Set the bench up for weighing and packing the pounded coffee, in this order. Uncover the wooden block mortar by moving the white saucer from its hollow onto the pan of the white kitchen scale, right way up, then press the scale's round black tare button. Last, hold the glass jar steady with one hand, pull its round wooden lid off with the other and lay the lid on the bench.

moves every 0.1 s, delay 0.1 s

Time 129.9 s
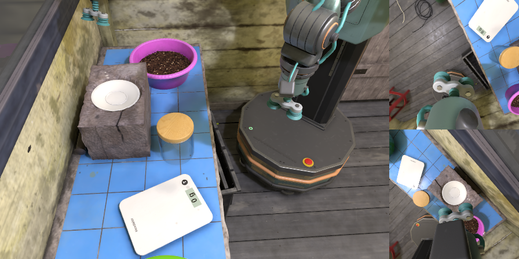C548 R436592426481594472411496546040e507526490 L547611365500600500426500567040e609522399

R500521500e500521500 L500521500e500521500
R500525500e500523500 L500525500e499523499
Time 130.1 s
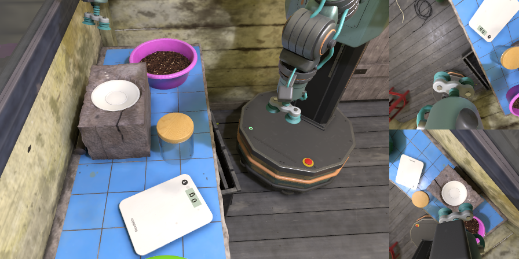C548 R436595426481594472411496546040e507528490 L547614365500600500426500567040e609524399

R500526500e499523499 L500526500e499523499
R500524500e500522500 L500524500e499522499
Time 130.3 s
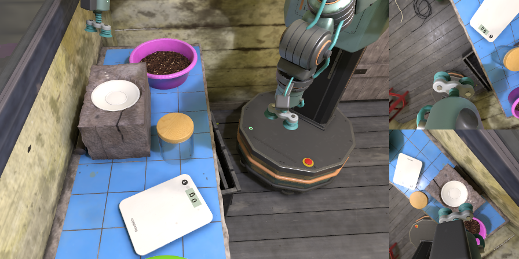C548 R436602426481594472411496546040e507535490 L547621365500600500426500567040e609531399

R500521500e500521500 L500521500e500521500
R501521500e500521500 L501521500e500521500
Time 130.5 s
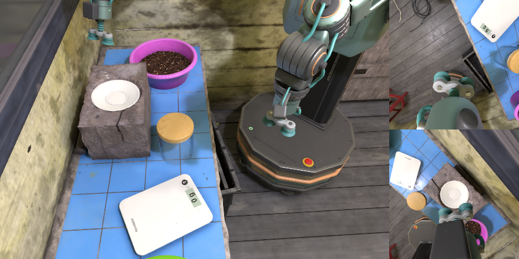C548 R436606426481594472411496546040e507537490 L547625365500600501426500567040e609533399

R501520500e500521500 L501520500e501521500
R500520500e500521500 L500520500e500521500
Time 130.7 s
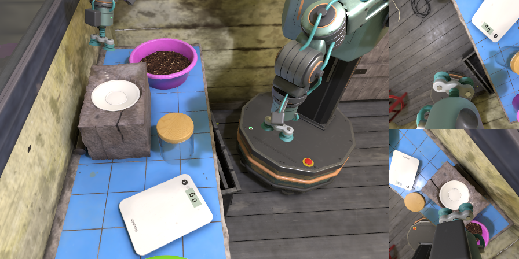C548 R436611426481594472411496546040e507544490 L547631365500600500426500567040e609540399

R500521500e500521500 L500521500e500521500
R500521500e500521500 L500521500e500521500
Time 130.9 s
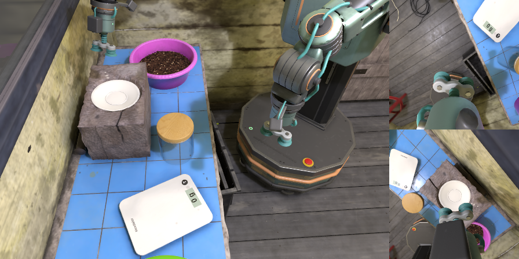C548 R436615426481594472411496546040e507548490 L547635365500600500426500567040e609545399

R500521500e500521500 L500521500e500521500
R500521500e500522500 L500521500e500521500
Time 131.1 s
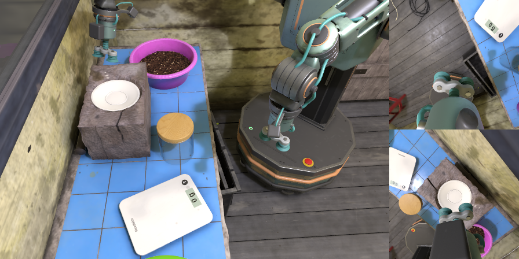C548 R436620426481594472411496546040e507553490 L547639365500600500426500567040e609549399

R500521500e500522500 L500521500e500521500
R500520500e500521500 L500520500e500521500
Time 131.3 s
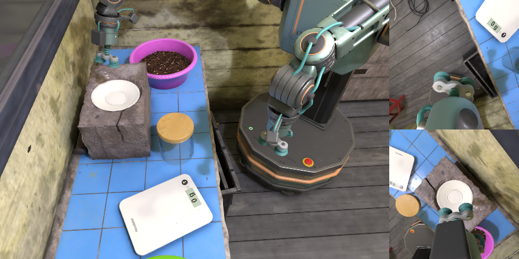C548 R436625426481594472411496546040e507557490 L547644365500600500426500567040e609554399

R500520500e500521500 L500520500e500521500
R500520500e500521500 L500520500e500521500
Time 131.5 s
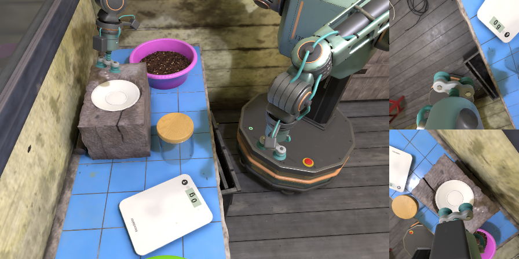C548 R436628426481594472411496546040e507560490 L547647365500600500426500567040e609556399

R500521500e500521500 L500521500e500521500
R500521500e500520500 L500521500e500521500
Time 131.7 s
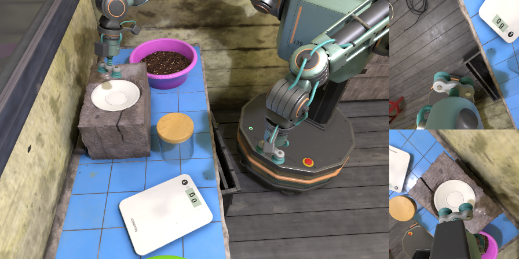C548 R436632426481594472411496546040e507564490 L547651365500600500426500567040e609560399

R501519500e500520500 L500519500e500520500
R501516500e501519500 L500516500e501519501
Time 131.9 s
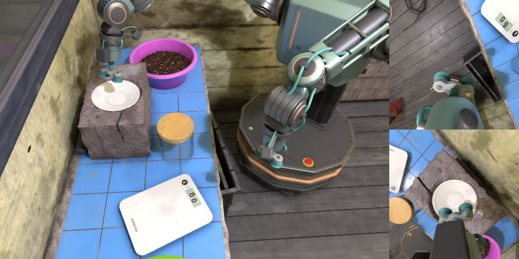C548 R436638426481594472411496546040e507571490 L547657365500600500426500567040e609567399

R500511500e502516501 L501511500e502515502
R500505500e501509500 L501506500e501508502
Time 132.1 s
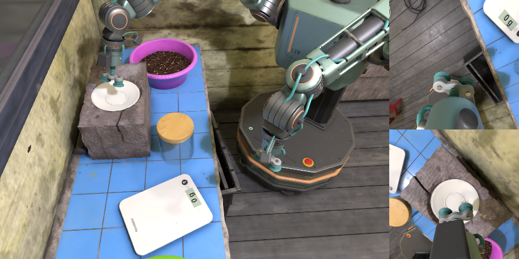C548 R436640426481594472411496546040e507573490 L547660365500600500426500567040e609569399

Le500502500
hold
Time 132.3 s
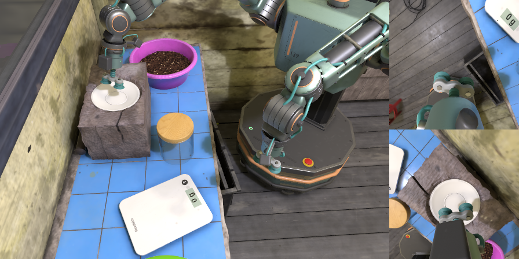C548 R436642425481594472411496546040e507575490 L547661365500600500426500567040e609571400

hold
hold
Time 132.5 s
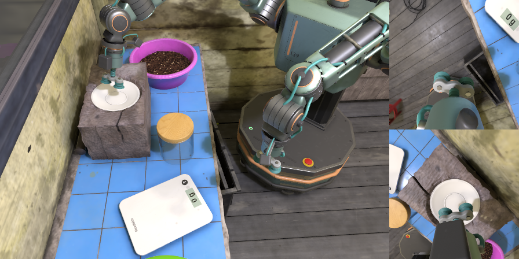C548 R436641425481594472411496546040e507575490 L547661365500600500426500567040e609570399

R501510502
R502520504500500501500
